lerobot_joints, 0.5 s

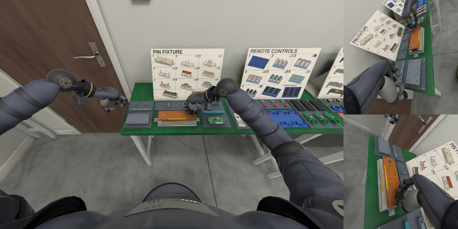R joints 42 36 -40 110 61 -79 -4, 509 -108 880, -1 0 -100, 58 81 -1, 17, tips 15 32 124, 23 63 125, 7 66 124, -10 43 56, -22 42 51. L joints 61 70 -59 111 94 -60 -19, 492 263 925, 0 -1 -100, -58 81 -1, 11, tips 18 -28 106, 17 -66 108, 7 -43 74, -10 -40 66, -21 -39 59. Torso joints 643. Base. Head 0 52. Camera 125 1 1347, 62 0 -79, 0 -100 0
{"right_j1.pos": 42.2, "right_j2.pos": 35.9, "right_j3.pos": -39.7, "right_j4.pos": 110.5, "right_j5.pos": 60.7, "right_j6.pos": -79.3, "right_j7.pos": -3.8, "right_grip.pos": 18, "right_thumb_x.pos": 14.7, "right_thumb_y.pos": 32.3, "right_thumb_z.pos": 124.0, "right_index_x.pos": 23.0, "right_index_y.pos": 63.0, "right_index_z.pos": 124.9, "right_middle_x.pos": 7.1, "right_middle_y.pos": 65.6, "right_middle_z.pos": 124.3, "right_ring_x.pos": -10.0, "right_ring_y.pos": 42.8, "right_ring_z.pos": 56.0, "right_little_x.pos": -21.9, "right_little_y.pos": 42.0, "right_little_z.pos": 50.8, "left_j1.pos": 60.7, "left_j2.pos": 70.2, "left_j3.pos": -59.4, "left_j4.pos": 110.9, "left_j5.pos": 93.7, "left_j6.pos": -60.3, "left_j7.pos": -19.2, "left_grip.pos": 12, "left_thumb_x.pos": 17.5, "left_thumb_y.pos": -28.1, "left_thumb_z.pos": 106.1, "left_index_x.pos": 17.4, "left_index_y.pos": -65.9, "left_index_z.pos": 108.3, "left_middle_x.pos": 6.5, "left_middle_y.pos": -43.2, "left_middle_z.pos": 74.1, "left_ring_x.pos": -9.6, "left_ring_y.pos": -40.1, "left_ring_z.pos": 65.9, "left_little_x.pos": -21.2, "left_little_y.pos": -38.9, "left_little_z.pos": 59.3, "t1.pos": 643.1, "forward.pos": 0.0, "left.pos": 0.0, "turn_left.pos": 0.0, "pan.pos": 0.0, "tilt.pos": 52.0}

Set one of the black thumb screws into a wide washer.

{"right_j1.pos": 39.6, "right_j2.pos": 25.3, "right_j3.pos": -44.3, "right_j4.pos": 119.2, "right_j5.pos": 19.1, "right_j6.pos": -103.8, "right_j7.pos": 53.4, "right_grip.pos": 2, "right_thumb_x.pos": 16.5, "right_thumb_y.pos": 51.3, "right_thumb_z.pos": 117.9, "right_index_x.pos": 21.2, "right_index_y.pos": 51.7, "right_index_z.pos": 121.1, "right_middle_x.pos": 6.6, "right_middle_y.pos": 55.5, "right_middle_z.pos": 120.3, "right_ring_x.pos": -10.1, "right_ring_y.pos": 43.1, "right_ring_z.pos": 55.9, "right_little_x.pos": -21.6, "right_little_y.pos": 42.0, "right_little_z.pos": 50.7, "left_j1.pos": 60.8, "left_j2.pos": 70.0, "left_j3.pos": -59.4, "left_j4.pos": 110.9, "left_j5.pos": 93.4, "left_j6.pos": -60.4, "left_j7.pos": -19.0, "left_grip.pos": 12, "left_thumb_x.pos": 17.4, "left_thumb_y.pos": -28.0, "left_thumb_z.pos": 106.1, "left_index_x.pos": 17.3, "left_index_y.pos": -65.9, "left_index_z.pos": 108.2, "left_middle_x.pos": 6.5, "left_middle_y.pos": -43.3, "left_middle_z.pos": 74.3, "left_ring_x.pos": -9.7, "left_ring_y.pos": -40.0, "left_ring_z.pos": 65.8, "left_little_x.pos": -21.1, "left_little_y.pos": -38.8, "left_little_z.pos": 59.0, "t1.pos": 643.0, "forward.pos": 0.0, "left.pos": 0.0, "turn_left.pos": 0.0, "pan.pos": -0.1, "tilt.pos": 52.0}
